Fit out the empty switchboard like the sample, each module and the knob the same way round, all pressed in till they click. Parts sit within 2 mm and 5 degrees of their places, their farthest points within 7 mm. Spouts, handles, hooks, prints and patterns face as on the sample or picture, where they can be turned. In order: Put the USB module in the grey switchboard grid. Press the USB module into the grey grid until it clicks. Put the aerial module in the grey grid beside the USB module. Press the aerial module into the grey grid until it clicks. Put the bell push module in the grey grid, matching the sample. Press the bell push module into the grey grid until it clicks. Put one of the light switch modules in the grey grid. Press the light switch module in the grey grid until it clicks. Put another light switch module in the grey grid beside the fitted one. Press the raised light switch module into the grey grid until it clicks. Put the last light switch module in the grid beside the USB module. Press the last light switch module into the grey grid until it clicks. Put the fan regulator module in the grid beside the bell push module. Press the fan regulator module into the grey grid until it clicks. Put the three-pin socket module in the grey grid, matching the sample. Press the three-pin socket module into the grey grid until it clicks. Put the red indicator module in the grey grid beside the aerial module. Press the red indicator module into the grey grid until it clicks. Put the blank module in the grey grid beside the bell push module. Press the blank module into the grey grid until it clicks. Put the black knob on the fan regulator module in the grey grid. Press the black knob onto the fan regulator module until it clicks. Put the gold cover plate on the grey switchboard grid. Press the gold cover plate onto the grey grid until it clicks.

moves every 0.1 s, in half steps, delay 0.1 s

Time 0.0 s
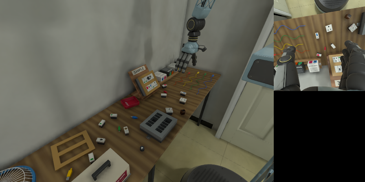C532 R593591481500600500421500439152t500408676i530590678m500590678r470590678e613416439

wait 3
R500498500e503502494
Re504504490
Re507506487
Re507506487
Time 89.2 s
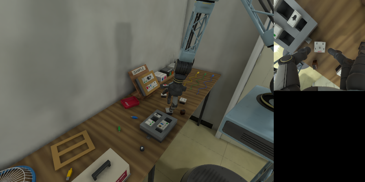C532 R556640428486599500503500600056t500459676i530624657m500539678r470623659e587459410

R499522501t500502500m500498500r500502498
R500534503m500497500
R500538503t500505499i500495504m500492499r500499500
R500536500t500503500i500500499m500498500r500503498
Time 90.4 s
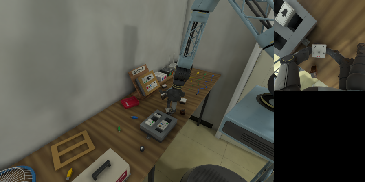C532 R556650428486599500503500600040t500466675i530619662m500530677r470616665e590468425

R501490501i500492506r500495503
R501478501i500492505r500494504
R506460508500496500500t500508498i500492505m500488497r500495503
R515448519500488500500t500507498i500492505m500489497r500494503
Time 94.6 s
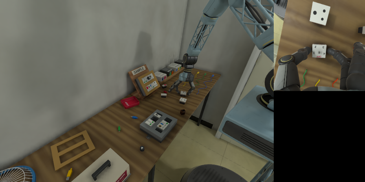C532 R597650484495599487406500535054t500460676i530615665m500537678r470612667e613477445

R500478500i500507494r500510492
R500468500500510500500i500505496
R501466499500524500500t500499500
R501474499500546500500i500501499
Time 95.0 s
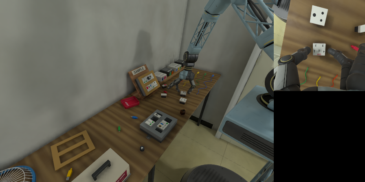C532 R597645484495599488408500539056t500459676i530624657m500539678r470624658e614474442

R500486497501566499500
R500492500503578497500
R499494499504582496500i500503497
R500494497504582493500e447490469
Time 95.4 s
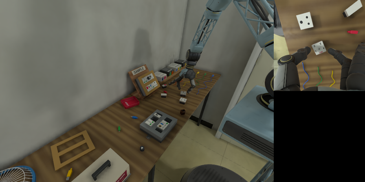C532 R597642484491599493438500578057t500459676i530622660m500539678r470624657e612470438

R500494497504582490500
R497492500502580489500
R499492499502576489500
R499496499501562490500
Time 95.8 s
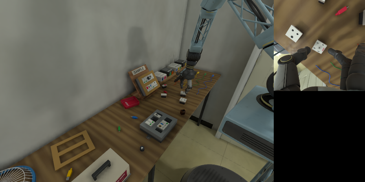C532 R597641484495600499493500600057t500459676i530622659m500539678r470624657e600469432

R499498499500550492500
R500498500500540494500
R500498500500534497500
R500500500500520500500
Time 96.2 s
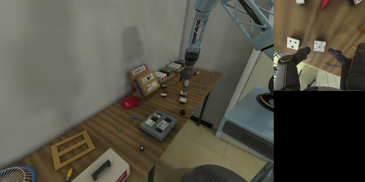C532 R597640484500600500529500596057t500459676i530622659m500539678r470624657e588470427

hold
hold
R500498500
hold
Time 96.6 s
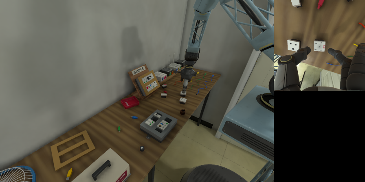C532 R597640484500600500535500594057t500459676i530622659m500539678r470624657e587471426

hold
R501510499
R501522499t500502500i500503497m500499500
R500534500i500502498m500497500
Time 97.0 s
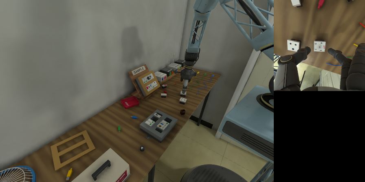C532 R597641484500600500534500594057t500459676i530622659m500539678r470624657e587471426

R501538501t500505499i500499500m500492499r500496504
R501534499500502500500t500503500i500503497m500498500r500501499
R500526500t500505500m500497500r500501499
R500514500m500497501
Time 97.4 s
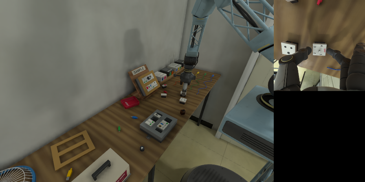C532 R597649484500600500535500594048t500463676i530619662m500534677r470623659e587476431

Rt500501500m500499500
Rt500504499i500503498m500493498r500501499
Rt500508498i500498501m500487497r500497502
Rt500510498i500494505m500485497r500493505
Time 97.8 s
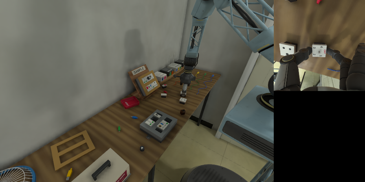C532 R597650484500600500535500594042t500465675i530621660m500531677r470620661e587477433

Ri500492506m500487497r500493505
R500498500t500510498i500492506m500487497r500496503
R500488500i500492506r500499501
R499474499500498500500t500509498i500492505
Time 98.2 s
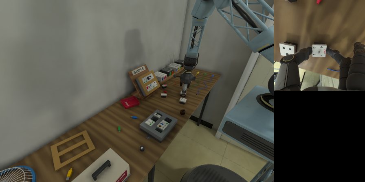C532 R597650484500600500535500594040t500467675i530612667m500530678r470608671e588477433

R494452492500494500500t500508498m500488497r500501499
R485436481500490500500t500507498i500497502m500489497
R468426461500482500500t500507499i500495503
R447430440499470499500t500506499m500490498r500497502e480444416
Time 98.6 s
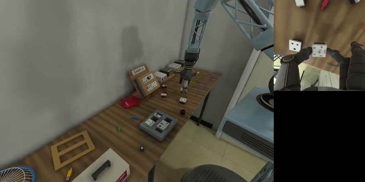C532 R595639481499600501530500595041t500467675i530606671m500530678r470608670e588470426

R432450423499460499500i500498501r500495503
R422472411499456499500i500499500m500491498
R420488407500456500500t500506499i500499500r500498501
R419496405500458500500t500505499i500498501m500492498r500498501
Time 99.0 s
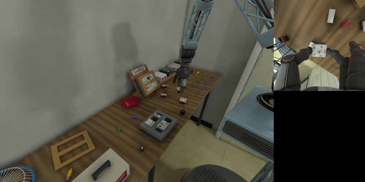C532 R580629464500600500502500600041t500466676i530601674m500531678r470604673e585460409

R417500404499460499500i500497501m500493498
R416500405499462499500t500504499i500498501
R416500405499460501500m500494498r500500499
R417500404499460501500i500501499r500501499
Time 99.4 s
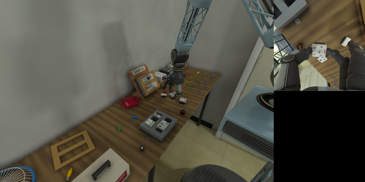C532 R562629444500600501472499596041t500466676i530599675m500531678r470602673e580456397

R417500404499460501500t500505499m500492498r500499500e470496439
R416498405500460500500t500507499i500499500m500490498r500496502e468498437
R416498405500460500500t500508498i500498501m500489497r500495502e471500440
R420500409499462501500i500497502m500488497r500495502e474502446
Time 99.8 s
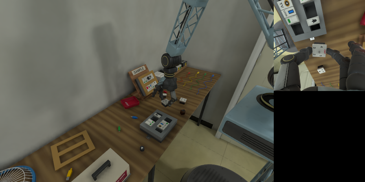C532 R545629424500600501445499584041t500467676i530599674m500531678r470600674e573455384

R431502422497462500500t500507498m500489497r500496502e479504458
R444504437499464501500t500506499i500498501m500490498
R454514446499478501500m500491498
R460524455t500505499
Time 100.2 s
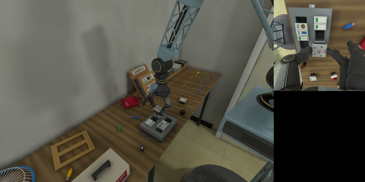C532 R531630408500600500425500566041t500467676i530596676m500531678r470596676e568456374

R471528467m500492498
R484524482t500505499i500502499r500502499
R497514494i500504498m500493498r500504498
Rt500504499i500504498r500505498
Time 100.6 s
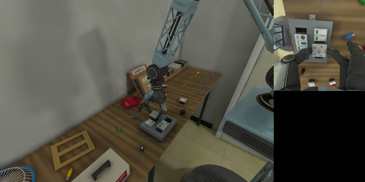C532 R526635402500600500424500565041t500467676i530596676m500531678r470596676e563460372

Ri500504498r500504498
Rt500505499m500492498
Ri500501499
Rt500506499i500498501m500491498r500498501
R499502501i500497501r500497501
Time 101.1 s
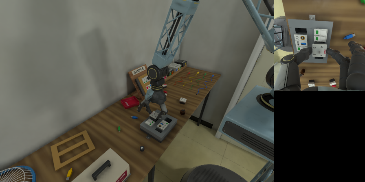C532 R526636402500600500425500566041t500467676i530600674m500531678r470600674e562460372

R500510503
R500516503500502500500m500492498
R499518501t500505499i500501500
R500516500t500504499i500502499m500493499r500502499
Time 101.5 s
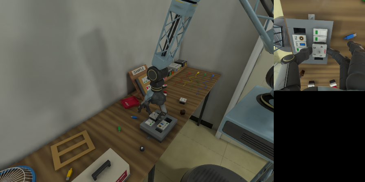C532 R526638402500600500425500566041t500467676i530597675m500531678r470597675e561462374

R500514500i500503499r500503499
R500508500i500503498r500504498
Ri500504498m500494498r500504498
R500500500t500503499i500505498m500495499r500505498
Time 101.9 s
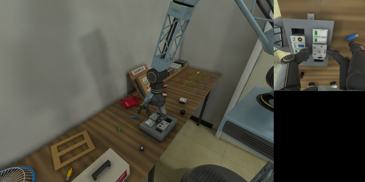C532 R526640402500600500425500566041t500467676i530601673m500531678r470601673e559464375

Ri500506497r500506497
Ri500506497r500506497
Rt500502500i500501499m500497500r500501499
Rt500501500i500497502m500499500r500497502
Rt500499500i500496502m500501500r500496502
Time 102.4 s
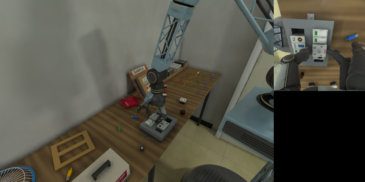C532 R526641402500600500425500566042t500466676i530608670m500532678r470608670e559464375

hold
Rt500499500m500501500
Rt500498500m500501500
Rt500496500m500503500
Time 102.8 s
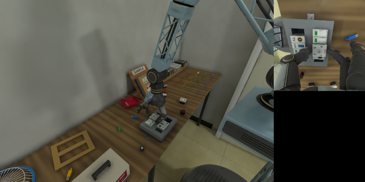C532 R526641402500600500425500566045t500465676i530604672m500533679r470604672e559464375

Ri500503499r500503499
Rt500498500i500511493r500511493
Ri500515490r500515490
R501494501i500513490r500513490
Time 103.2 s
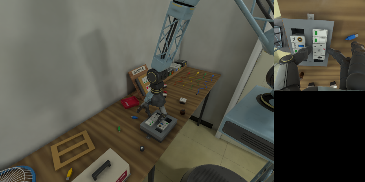C532 R525640402500600500425500566051t500462676i530608670m500536679r470608670e559464375

R501482501i500510492r500510492
R500474500t500504500i500506495m500495500r500506495
R500474500t500505500m500494500
R500480500t500505500m500494500
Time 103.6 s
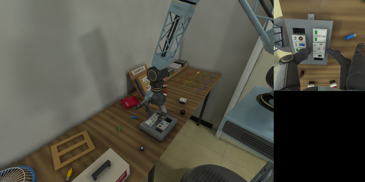C532 R526637402499600500425500566049t500462676i530621660m500535679r470621660e561461374

R500482500t500505500m500494500
R500484500t500505500m500494500
R500486500t500505500m500494500
R500488500t500505500m500494500
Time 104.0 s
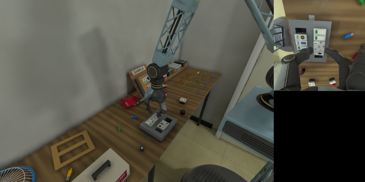C532 R525633402499600500425500566035t500469676i530625657m500527679r470625657e564459372

R500490500t500505500m500494500
R501492501t500505500m500494500
R499496501t500505500m500494500
Rt500505500m500494500
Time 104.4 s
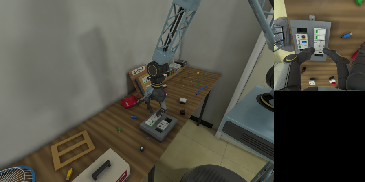C532 R526631402500600500425500566022t500474676i530625657m500520679r470625657e565458371

R499502501t500505500m500493499
Rt500505500m500493499
R499504501t500505500m500494500
R500506500t500505500m500495500
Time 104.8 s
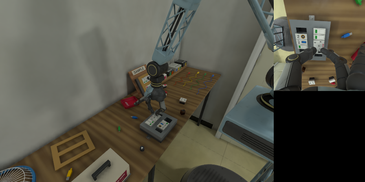C532 R525631402500600500425500566009t500480676i530625657m500512678r470625657e565458371

R500508500t500505500m500496500
R501508501t500505500
R499510501t500505500
R500514500t500505500
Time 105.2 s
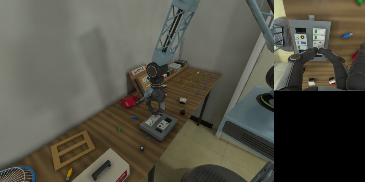C532 R525633402500600500425500566000t500485676i530625657m500507678r470625657e564459372

R500520500t500502499m500496499
R501522501t500503498i500497502m500494497r500498502
R500522500t500503498i500495504r500495504
R500520500i500493506m500495498r500494505
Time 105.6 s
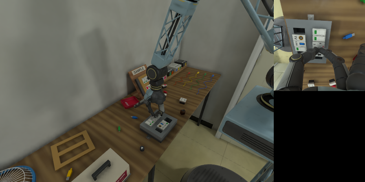C532 R525637403500600500425500566000t500487676i530624658m500507678r470624657e561461374

R500520500i500493506m500494498r500495504
R500522500t500504499i500492506m500492498r500494505
R500526500i500496503m500492497r500494504
R500532500t500505499i500497502
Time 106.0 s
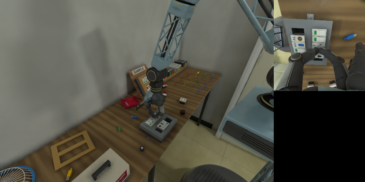C532 R525639403500600500425500566000t500488675i530615665m500506677r470618663e560463375

R500536500i500497502r500497502
R499538501r500497502
R499540501
R499542501
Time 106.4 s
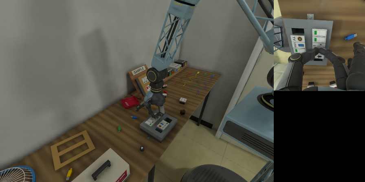C532 R525639402500600500425500566000t500488674i530612667m500507677r470612667e559463375

hold
hold
R499532501t500502500m500495499
R500518503t500500501m500499500
R507494507t500499500m500501500
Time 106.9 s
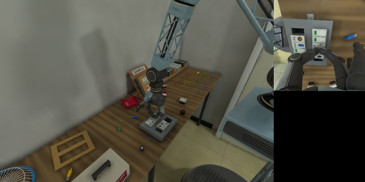C532 R525639403500600499425500566000t500487674i530611668m500506676r470610668e559463375

R518470516501498501500
R542454537501496501500
R566450556500494500500t500495501i500506496m500507501r500506496e556458519
R582466568500494500500t500491501i500509493m500511501r500510493e554468539
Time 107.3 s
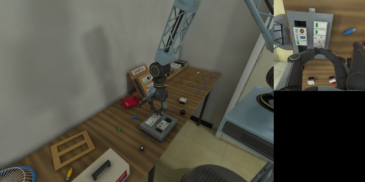C532 R531633408499600500424499565000t500486674i530611667m500508677r470611668e565459376

R585484573500492500500t500487501i500510492m500514501r500511492e550480555
R588494576500492500500t500486501i500507494m500513501r500508494
R589498578500494497500t500486501i500505496m500513501r500504496
R588500576500494497500t500487500m500512500r500502498
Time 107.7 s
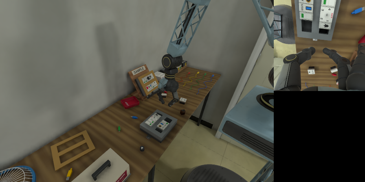C532 R549629423499600500420499560027t500473675i530622659m500523678r470623659e577454386

R588502576500492500500t500487500m500512500r500504497
R588502576500492500500t500489500i500501499m500510500r500503497
R589500575500494500500t500494500r500503497
R583500572501494499500t500498500r500501499
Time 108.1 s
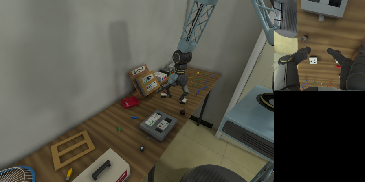C532 R568629440499600500417500556055t500459676i530624657m500537678r470623658e588453400

R579502568501494499500
R567512557500494500500t500501500
R554522548500496500500
R539536537
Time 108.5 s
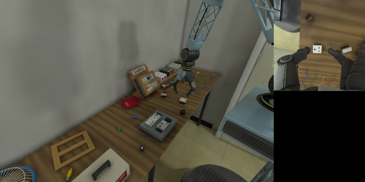C532 R583631453499600500415500552057t500458676i530625657m500539678r470624657e599454411

R528546523
R517542514
R509528508
R503512503
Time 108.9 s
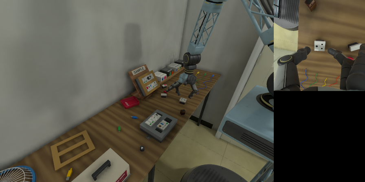C532 R589639458500600499414500552057t500459676i530625657m500539678r470624657e601460421

R500504500
hold
hold
R499510501
R499522501t500501500m500498500
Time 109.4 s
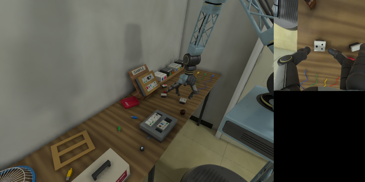C532 R589640458500600500414500552057t500459676i530625657m500539678r470624657e601461423

R499534501i500499501m500497499
R500538500t500505499i500496504m500492498r500496503
R500534500t500503500i500499500m500497500r500501500
R500526500t500504501i500501499m500497501
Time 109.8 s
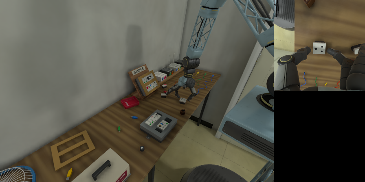C532 R588646458500600500415500552052t500460675i530624658m500535677r470623658e599466428

R500514500t500504501m500498501
Rt500504500
R500500500i500499500m500496499r500500501
Rt500506499i500495504m500491498r500495504
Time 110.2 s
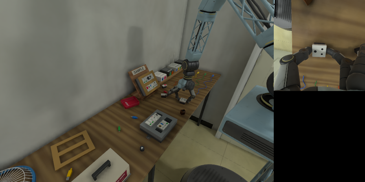C532 R588650458500600500415500552044t500464676i530625657m500532678r470625657e598469431

R500498500t500509498i500493506m500485496r500493506
R500488500t500510497i500492506r500490508
R499476499500498500500i500492506r500494505
R497458494500494500500t500508498i500492506m500488497r500496503
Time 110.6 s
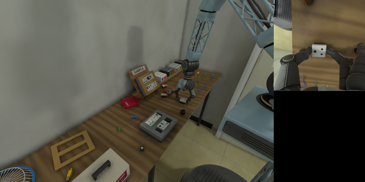C532 R588649459500600500415500552041t500466676i530618662m500530678r470614666e599468430

R492446488500486500500i500492505m500489497r500498501
R488444481500462500500t500507499i500492505r500498502
R484450474500436500500i500492505r500498502
R475456465500422500500i500492505m500490498r500497502e513464454
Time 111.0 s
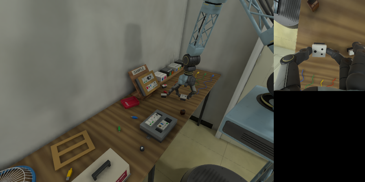C532 R587639456500600500408500540041t500466676i530608669m500530678r470610669e601460422

R469458454500420500500t500507499i500492504r500499501e510466454
R464468450499420499500t500506499i500492504m500491498r500498501
R466480452499418499500t500505499m500492498r500501499
R464492450500418500500t500504499i500501500m500494499r500503498
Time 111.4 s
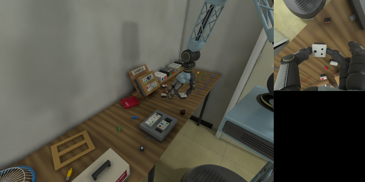C532 R581630447500600500402500482041t500466676i530598674m500530678r470607671e604453413

R461496445500418500500t500503499i500506497m500495499r500508494
R458498439499420501500t500502499i500509495m500496499r500510493
R457498441499420501500i500510494r500509493
R458500439499420501500i500510494r500510493
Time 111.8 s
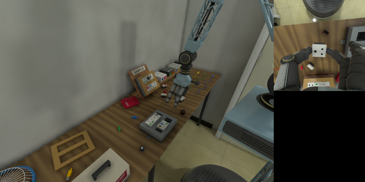C532 R572629436500600500429500429042t500466676i530602673m500531678r470607671e603451409

R458500439500418500500t500504499i500506497m500493498r500507494
R458500442500418500500t500506499i500499501m500491498r500504497
R460500443497420500500i500493504r500499500
R460500441497420500500i500493504m500491498r500498501
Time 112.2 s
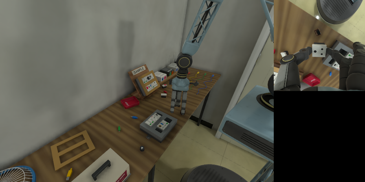C532 R564629423500600500482500402041t500465676i530610668m500530678r470612667e600451407

R461500442499420501500i500493504r500499501
R463500446499420501500t500505499i500494503m500493498e481504491
R467500453499422501500t500504499i500497502r500504497e483506495
R472502460500428500500i500501500m500494498r500504497e487508505
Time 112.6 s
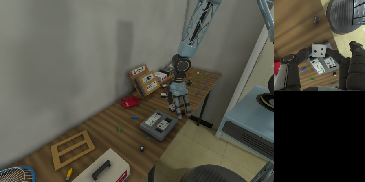C532 R555629411500600500541500409041t500466676i530601673m500530678r470607671e596452405

R476506467500440500500i500503498r500505497
R475516465499466501500i500503498
R473526461t500506499i500500499m500491498r500504497
R479528467500500500500t500507499i500497502m500490498r500499500
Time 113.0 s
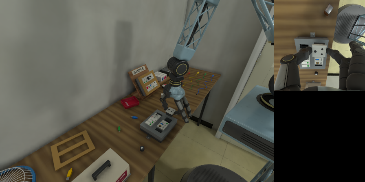C532 R550631403500600500575500434041t500466676i530603672m500530678r470611668e592454406

R487522482i500494503m500489497r500496503
R497512494i500494503m500490498r500493504
Rt500505499m500492498
Rt500504499i500501500m500493498r500499501
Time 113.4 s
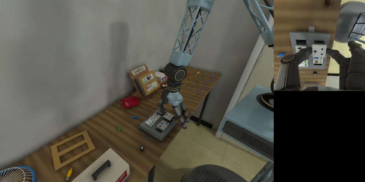C532 R546636398500600500575500434041t500466676i530598675m500530678r470608670e584457404

Rt500503499i500505498m500494499r500499500
Rt500502499i500508496m500496499r500502498
R500504503500498500500i500509495r500506496
R500506506t500503499i500508495m500495499r500505497
